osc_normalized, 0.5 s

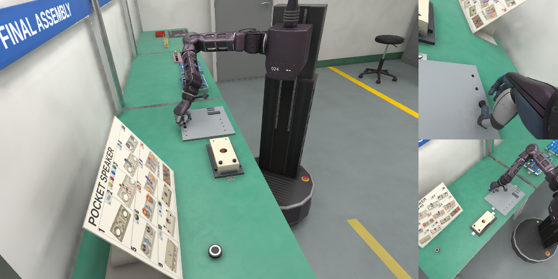R 456 -347 17, 1 0 -100, 98 -20 1, 14, tips 14 21 90, 14 58 91, 5 36 62, -8 34 56, -18 33 50. Base. Camera 1288 281 624, -71 -42 -56, -48 87 -5

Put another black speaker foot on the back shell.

[0.001, -0.007, -0.100, 0.000, 0.000, 0.000, 0.65, 0.000, 0.000, 0.000, 0.000, 0.000, 0.000, 0.000, 0.000, 0.000, 0.000, 0.000, 0.000, 0.000, 0.000, 0.000, 0.000, 0.000, 0.000]
